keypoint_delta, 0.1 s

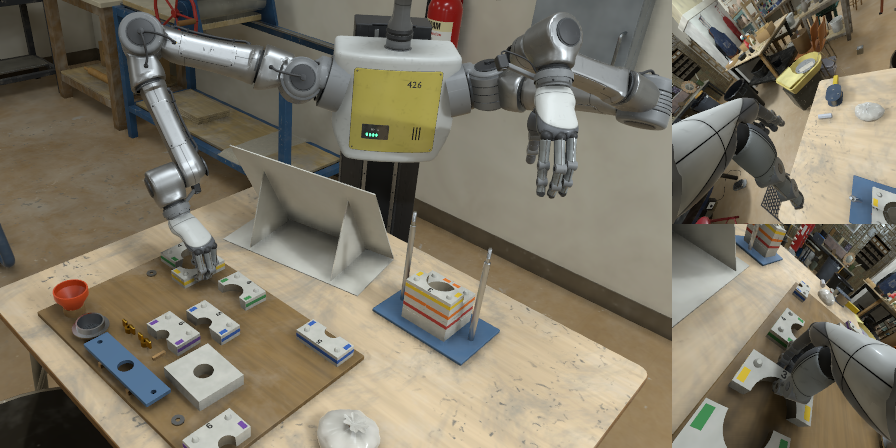R -271 920 1249, 0 100 0, 74 0 -68, 13, tips 16 34 134, 25 63 135, 7 63 135, -11 63 132. L 381 489 999, 0 100 0, -2 0 100, 104, tips 9 10 133, 25 -112 135, 6 -113 135, -11 -113 131. Base. Camera 953, 3 52 85, 100 -6 0

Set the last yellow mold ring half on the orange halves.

R500475498510500491491500508t502521493i498489496m500495497r500495498 L500500500 B500500500
